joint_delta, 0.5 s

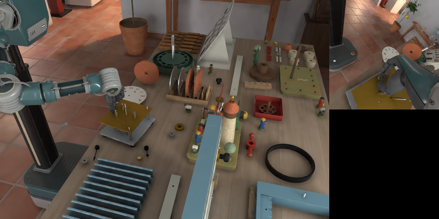R joints 58 47 -66 86 105 -81 -81, 493 -145 898, -1 0 -100, -38 92 0, 29, tips 15 25 124, 23 69 126, 6 69 125, -10 40 66, -21 39 59. Torso joints 733. Base. Camera 952 -995 1622, -21 76 -62, 97 25 -2

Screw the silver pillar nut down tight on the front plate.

R492512505515493526533501t500500500i500500500m500500500r500500500l500500500 B500500500
